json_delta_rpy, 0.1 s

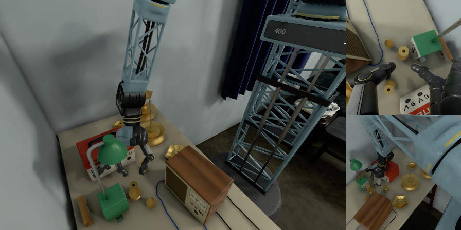R 727 -170 859, 28 40 -87, 88 -47 7, 38, tips 0 -32 176, 30 123 158, 0 30 178, -30 121 161. Camera 862 206 1415, -51 -61 -61, -78 62 4

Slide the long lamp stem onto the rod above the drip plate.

{"arm": {"position": {"x": 2.2, "y": 7.2, "z": 4.4}, "rotation": {"roll": 2.3, "pitch": -1.9, "yaw": -5.2}, "grip": 0.27}}
